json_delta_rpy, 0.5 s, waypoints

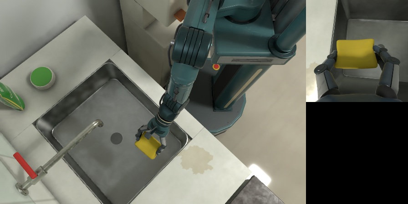R 369 436 873, 39 49 -78, 78 -62 0, 75, tips 0 -48 122, 10 40 123, -10 42 123. Camera 363 597 1849, -1 -31 -95, -100 -1 1

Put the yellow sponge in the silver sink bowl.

{"arm": {"position": {"x": 12.3, "y": -7.1, "z": -78.9}, "rotation": {"roll": -6.5, "pitch": 5.1, "yaw": 2.5}, "grip": 0.57, "thumb": {"thumb_x": 0.0, "thumb_y": 5.3, "thumb_z": 0.2}, "index": {"index_x": 0.0, "index_y": -3.8, "index_z": -0.3}, "middle": {"middle_x": 0.0, "middle_y": -4.5, "middle_z": 0.2}}}
